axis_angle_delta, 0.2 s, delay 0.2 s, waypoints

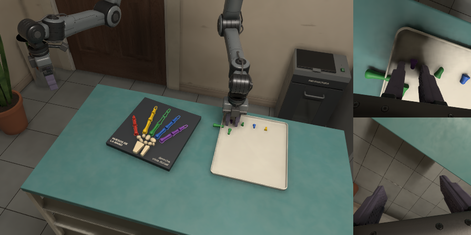R 583 -277 187, 0 1 -100, 52 85 0, 94. L 271 384 18, 0 0 -100, -39 92 0, 27. Base. Camera 1099 608 892, -60 -36 -72, -51 86 0

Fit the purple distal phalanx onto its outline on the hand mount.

right position: 0.0 0.0 0.0; rotation: -0.20 -0.16 0.97 0.8
left position: 0.0 0.0 0.0; rotation: 0.04 -0.47 0.88 0.1; gripper: 0.0
base: 0.0 0.0 0.0
